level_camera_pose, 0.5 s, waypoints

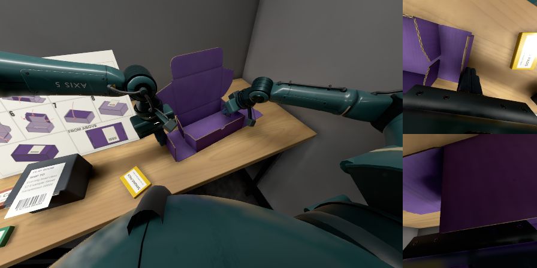R 108 374 481, -35 78 52, -83 0 -56, 2. L -132 351 287, 2 100 3, -83 3 -55, 0. Base. Head -16 48. Camera 396, 0 74 67, 100 0 0
R527594370465578552417500444002 L467588322502600503417503445000 B500500500 E500500

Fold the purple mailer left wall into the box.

R527596370466577554417502445000 L466587321519597514419523446005
